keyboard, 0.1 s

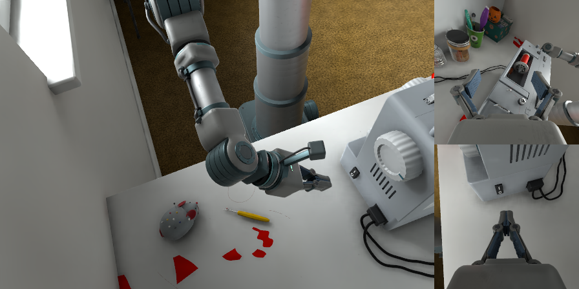R 125 585 246, 75 66 6, 8 0 -100, 0. L 453 337 238, -75 36 -56, -66 -33 67, 96. Camera 1379, -12 85 51, 99 14 0

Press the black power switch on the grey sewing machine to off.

R> d9 f3 w3
